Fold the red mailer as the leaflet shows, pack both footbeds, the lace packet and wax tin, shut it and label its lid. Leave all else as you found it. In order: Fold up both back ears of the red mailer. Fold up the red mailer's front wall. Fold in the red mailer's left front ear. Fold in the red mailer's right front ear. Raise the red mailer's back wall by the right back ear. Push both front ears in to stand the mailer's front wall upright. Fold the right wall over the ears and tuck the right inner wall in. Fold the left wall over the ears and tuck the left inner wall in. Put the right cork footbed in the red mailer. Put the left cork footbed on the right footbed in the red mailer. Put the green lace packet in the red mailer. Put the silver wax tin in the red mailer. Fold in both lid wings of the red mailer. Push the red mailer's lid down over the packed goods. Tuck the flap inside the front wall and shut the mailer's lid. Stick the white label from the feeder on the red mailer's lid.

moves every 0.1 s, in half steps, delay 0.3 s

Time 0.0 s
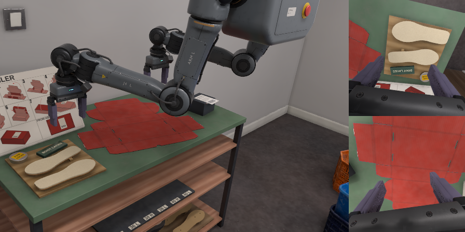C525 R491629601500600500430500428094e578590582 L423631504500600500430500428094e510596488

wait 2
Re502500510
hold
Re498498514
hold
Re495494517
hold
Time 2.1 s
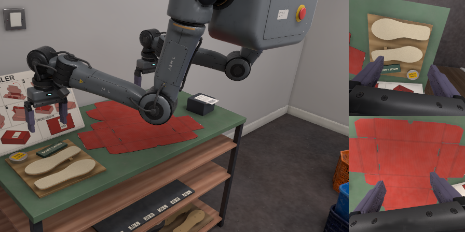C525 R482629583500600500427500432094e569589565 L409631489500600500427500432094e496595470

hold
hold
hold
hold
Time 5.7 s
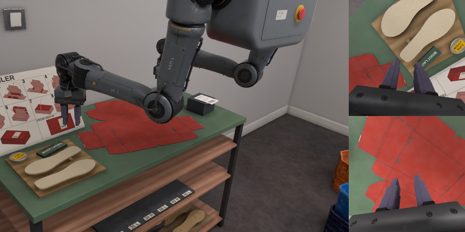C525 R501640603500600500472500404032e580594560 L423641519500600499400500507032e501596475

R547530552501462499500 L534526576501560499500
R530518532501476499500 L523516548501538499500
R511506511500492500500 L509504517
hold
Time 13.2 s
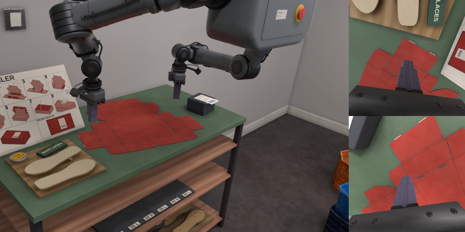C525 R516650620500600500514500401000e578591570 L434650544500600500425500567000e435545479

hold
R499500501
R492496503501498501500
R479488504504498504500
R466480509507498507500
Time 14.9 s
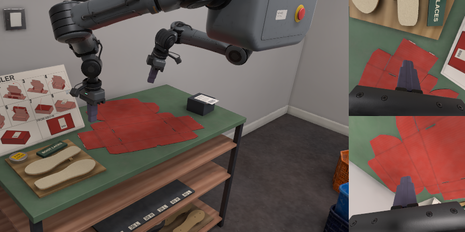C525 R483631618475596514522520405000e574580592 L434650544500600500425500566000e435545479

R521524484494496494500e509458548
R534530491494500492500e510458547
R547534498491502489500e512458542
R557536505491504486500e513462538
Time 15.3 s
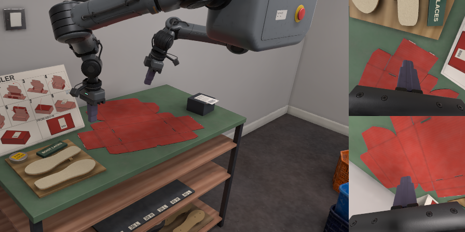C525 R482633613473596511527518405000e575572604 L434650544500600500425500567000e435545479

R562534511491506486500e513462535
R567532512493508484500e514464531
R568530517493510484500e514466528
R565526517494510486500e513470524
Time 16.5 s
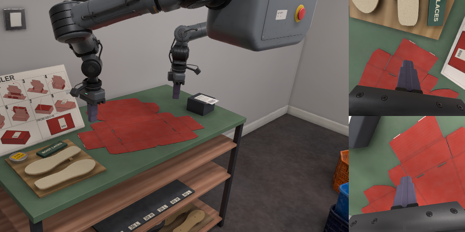C525 R516650619500600500514500401000e583552622 L434650544500600500425500566000e435545479

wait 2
Re500504503 L500498500e497502497
Re500508506 Le496508496
R500498500e503512506 Le494512494
Re504516507 Le493514493
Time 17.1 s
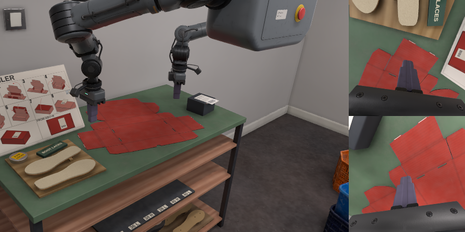C525 R516650620500600500515500401000e583551622 L434650544500600500425500567000e435545479

Re503518508 Le493516493
Re503520508 Le491520492
Re503522508 Le491520492
Re503524508 Le493522493
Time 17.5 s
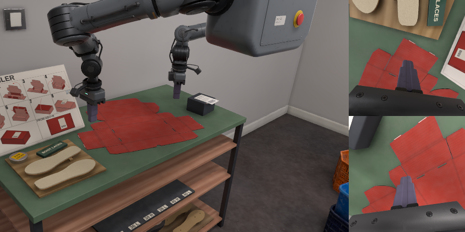C525 R516650620500600500515500401000e584554624 L434650544500600500425500566000e433548478

Re503522508 Le493522493
Re501522507 Le494520494
Re501520504 Le496518496
R500502500e501516504 Le496516496
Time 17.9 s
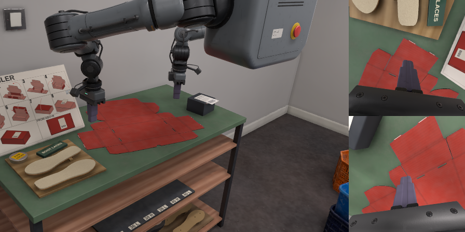C525 R516650620500600500515500401000e585559626 L434650544500600500425500567000e432552476

Re499514504 L500502500e497514497
Le499512499
hold
hold
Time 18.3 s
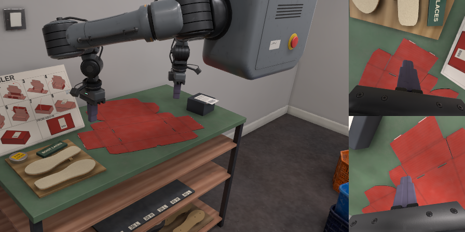C525 R516650620500600500515500401000e586563627 L434650544500600500425500567000e431557475

hold
hold
hold
R528514469e518492507 L511514489e497496494
R556528437e534482514 L521526476e497494486
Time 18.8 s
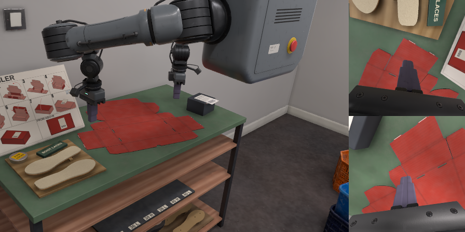C525 R516650620500600500515500401000e586564627 L434650544500600500425500567000e430558475

R570532426e534476514 L528532469e498502482
R569530425e526478511 L528532472501498499500
R566530427e524496504 L524530473
R566532427499498499500e530516498 L522530472
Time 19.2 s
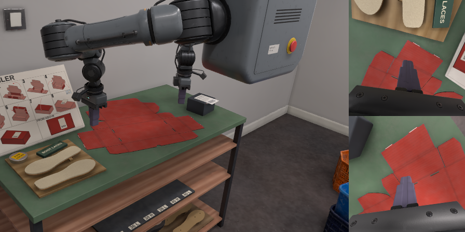C525 R524654611500600500515500401000e589562629 L437654540500600500425500567000e430557474

R567532426e530528493 L525530472
R560528433e527526493 L524528473
R537518460e516516496 L514518486
R511506489e506504500
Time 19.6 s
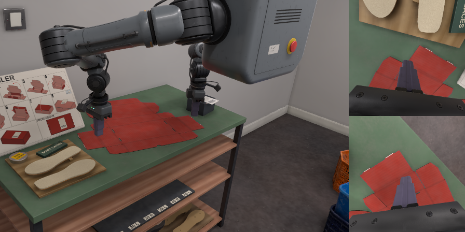C525 R539660594500600500515500401000e596562630 L443660534500600500425500566000e430560469

hold
L499498501
R499504499 L501504499
R497528497 L503528500
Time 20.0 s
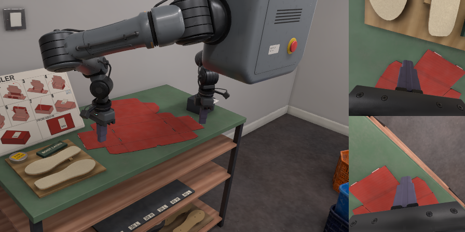C525 R546664587500600500515500401000e599565629 L445664531500600500425500566000e431562467

R496550499 L504550504
R497554497 L504554504
R497546497 L504546501
R496536499 L501536501
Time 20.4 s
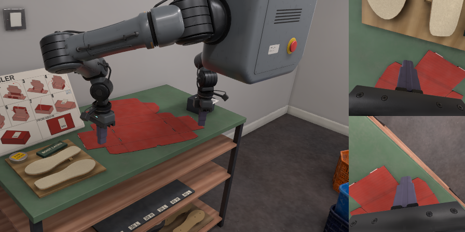C525 R545668587501600500515500401000e598567628 L445668532500600500425500566000e431563467

R499524499 L500524500
R500512500 L500512500
hold
hold
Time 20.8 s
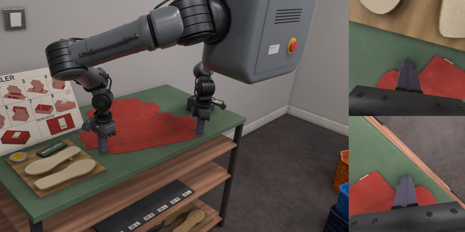C525 R545677586501600500515500401000e597572626 L446677532500600500425500566000e434569470

R494504497500500500500 L506504503
R490502496 L511502506
R486502492 L516500507
R487502493 L513500504
R493502501499496501500 L517500500500496497500
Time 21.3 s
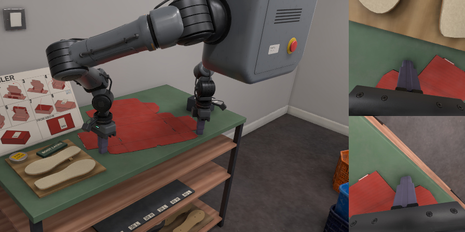C525 R545677586500600500516500401000e597572625 L446677532500600500425500566000e434569470

R496502513499492501500 L527500496500492497500
R497502525500490503500 L537500494501488499500
R500502537500488503500e509482508 L544500495503486497500
R500502540501488501500 L549500498501488496500
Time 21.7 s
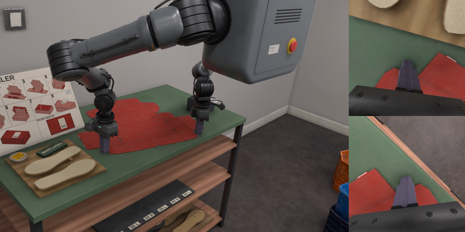C525 R543677586501600500517500401000e596573625 L448677532500600500424500565000e434570471

R500502540501488501500 L548500500501488496500
R500502534501490501500 L544500501501488496500
R500502528501492501500 L538500504501490496500e501504501
R504502521 L523500503e499498499
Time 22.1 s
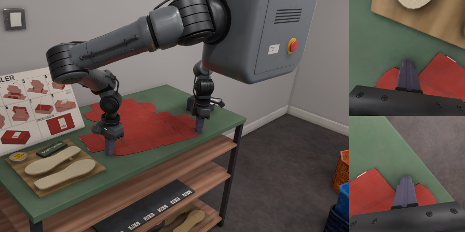C525 R544677591501600499527499404000e598569627 L454677529499600499418499557000e435571469

R507500516 L509500503
R507500510 L501500501503500497500
hold
hold
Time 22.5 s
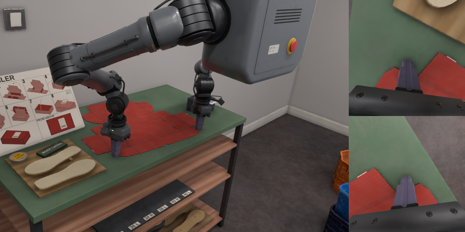C525 R545677597500600500533500406000e600568628 L459677528499600499414500551000e435572469

hold
R499478507 L493476501
R493458518 L482458510
R472466543 L462466536
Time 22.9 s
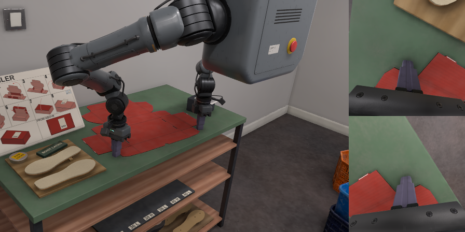C525 R546677598500600500533500405000e601567628 L460677528500600500414500551000e435572468

R452484563 L448484558
R442494572 L441494571
R442498572e459488502 L441498571
R445498572e453490499 L442498570
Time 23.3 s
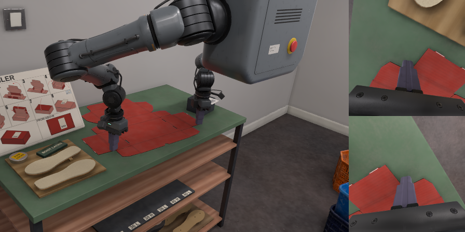C525 R543671603500600500533500405000e601564629 L455671531500600500414500551000e434569469

R444498571500500500500e453492496 L442498570
R444498571 L441498571
R442498572 L441498568
R444498571 L441498568
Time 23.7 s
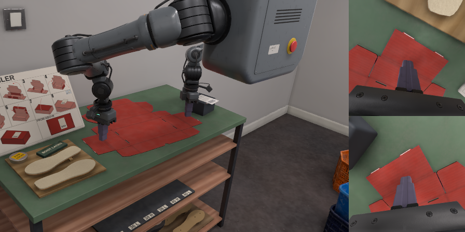C525 R530670619500600500533500405000e592562629 L442670547501600500414501551000e435568482

R448498567 L445498564
R469498540 L466498540
R490500513 L489500511
hold
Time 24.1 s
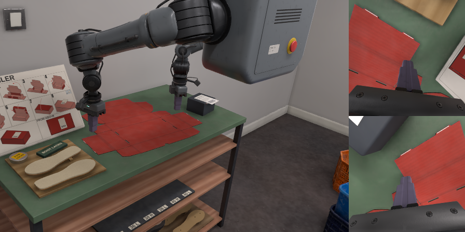C525 R518670635500600500533499405000e579562627 L429670563501600500414501552000e440567499

R503502497
hold
hold
R501500501 L500500500
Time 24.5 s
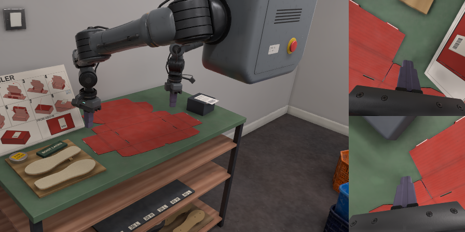C525 R514670640500600500533500405000e574562625 L425670568501600500414501552000e444567506

R501500501 L500502500
hold
hold
hold
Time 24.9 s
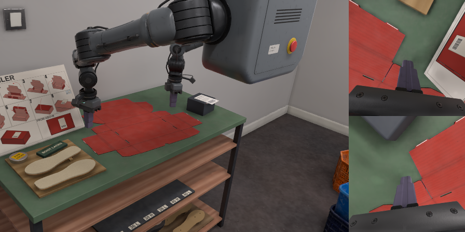C525 R514670640500600500533500405000e574562625 L425669568500600500414500551000e443567505

R496524496 L501522501
R493544493 L504542504
R497540492 L506540503
R500526497 L501526501
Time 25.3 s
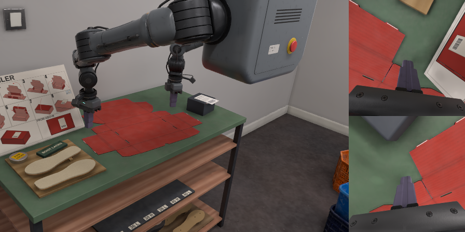C525 R513670640500600500532500405000e574562625 L425670568500600500414500551000e444567506

R499512501 L499512501
hold
hold
R496504499 L503504503
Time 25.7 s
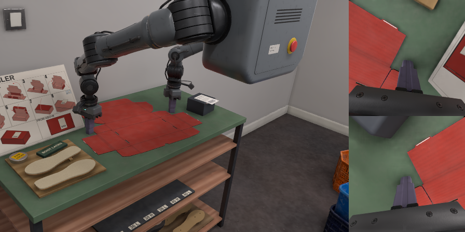C525 R513677639500600500533500405000e571566622 L426677568501600500414501551000e448571509

R491502494 L506502506
R486502492 L511500511
R482502487 L517500514
L510500507
R489498489 L509498506
R487492490 L509490506
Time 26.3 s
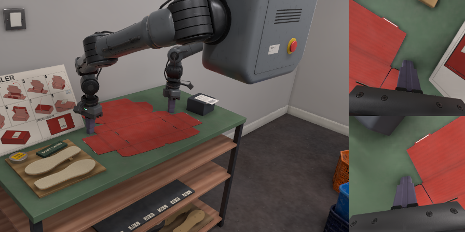C525 R512677639501600500532500405000e570566622 L427677570500600500414500551000e449571510

R487480490 L510480510
R486466489497496503500e504476513 L514466514503504497500e484476496
R482456487497492503500 L517456517503508497500
R473452482497482503500 L524452521503518497500
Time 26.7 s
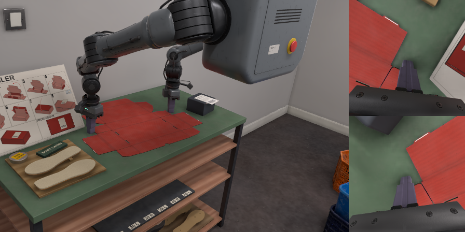C525 R512677638501600501532500405000e570566621 L427676569499600499414500551000e448571510

R467454476497472503500 L530456527503528497500
R463462472499466504500 L536462529501534496500
R459470468499466504500 L541470532500534497500
R450480456499472501500 L553480541501528499500
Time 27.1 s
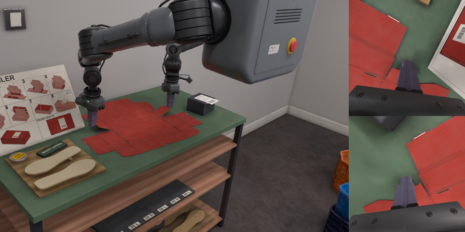C525 R510668637502600501539500408000e570561624 L429668571499600499418500557000e445565508

R443490452500480500500 L558490546501518499500
R439506451 L560506548500510500500
R445524454 L558524546
R455542461 L548542539
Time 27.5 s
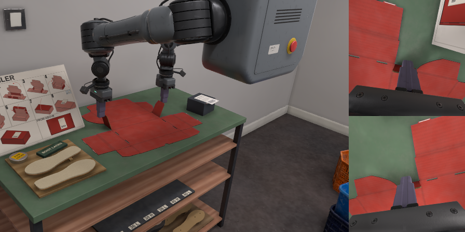C525 R501661630500600500560500420000e564557622 L437661579500600500434500575000e446561513

R464552471 L534552528
R479546482 L521548515
R490536490 L511536508
R494520497 L504520504
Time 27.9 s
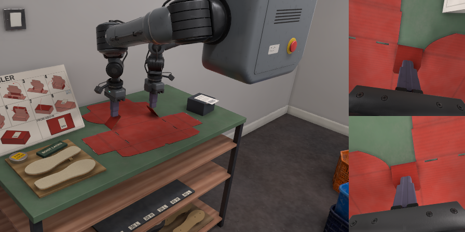C525 R488666620500600500563500422000e552561613 L450666589500600500437501578000e457564524

R497508500
hold
hold
hold
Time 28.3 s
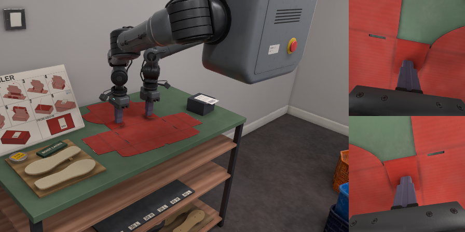C525 R485673617500600500563500422000e547566606 L453674591500600500437500578000e465569528

hold
R501500499
hold
L500502497
hold
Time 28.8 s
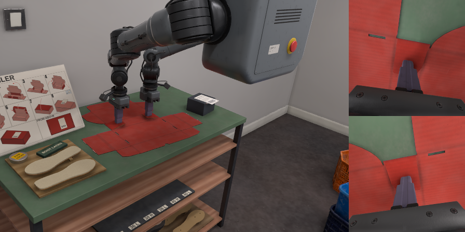C525 R485674617500600500563500422000e547566606 L453673591500600500437500578000e465569528

hold
hold
R500474494499500501510 L510470493500506500500
R499450487496500504525e520466537 L525446480500516500500
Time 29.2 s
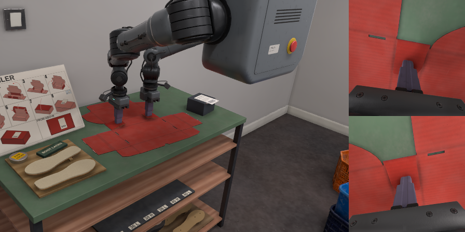C525 R485674617500600500563500422000e547566606 L453674591500600500437500578000e465569528

R489460480490500513500 L551458460500538500500
R486482469483500520540 L582488437500558500500
R488496460480500523540 L601502423500568500500
R486498458479500524540 L607502420499572499500
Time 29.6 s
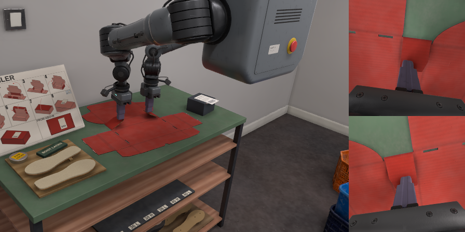C525 R484667615497600498563500422000e550562610 L456666588500600500445500583000e457566523

R481496459478500526540 L601498423499572499500
R480494461479500527540 L600500424499570499500
R481498462480500526534 L603502422499572499500
R480504463480500523522 L603506422499572499500
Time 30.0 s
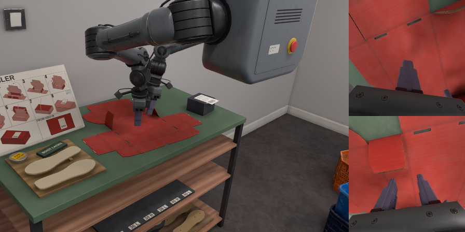C525 R481665607479596483563500422051e560564617 L478666571500600500494500600000e448566513

R470528459486500517500 L589524427500550500500e514520506
R462552459 L570542435500524500500e518532501
R470550468 L541548453499508499500e516532496
R487536487 L515544479
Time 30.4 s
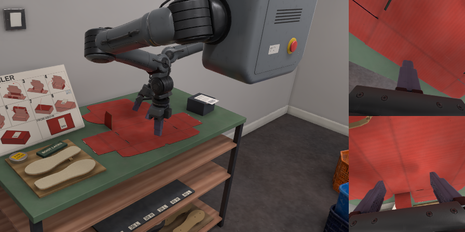C525 R476666598463588470563500422094e568569619 L501667554500600500546500589000e448567512

R503524500 L504528499
R511522494500500500500
R513522493
hold
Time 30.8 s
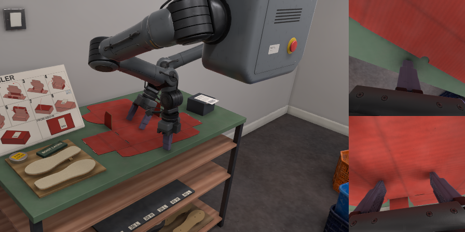C525 R471675592461586468563500422093e562576612 L508677546500600500551500586000e452574511

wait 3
L504500496
L507500493
hold
hold
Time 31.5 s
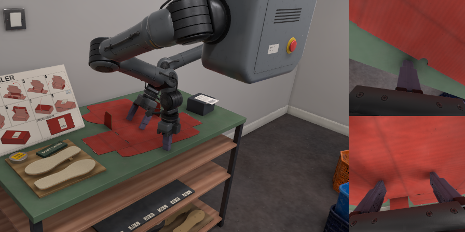C525 R471675592460586468563500422093e563576612 L508677547500600500551500586000e452575511

L501500499
L496500507
L487500516
L487500516
